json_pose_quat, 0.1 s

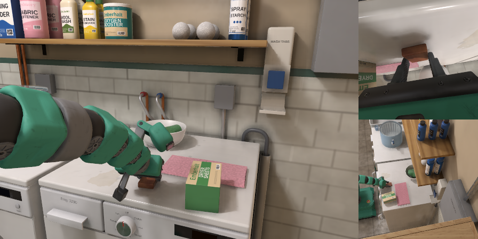R 514 -202 22, 73 9 -68, -13 99 -1, 44. Camera -92 -495 374, 91 31 -27, 33 -95 2
{"arm": {"position": [0.514, -0.202, 0.022], "rotation": [0.398, -0.061, 0.915, 0.023], "gripper": 0.044}}

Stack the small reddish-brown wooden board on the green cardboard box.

{"arm": {"position": [0.514, -0.205, 0.046], "gripper": 0.036}}
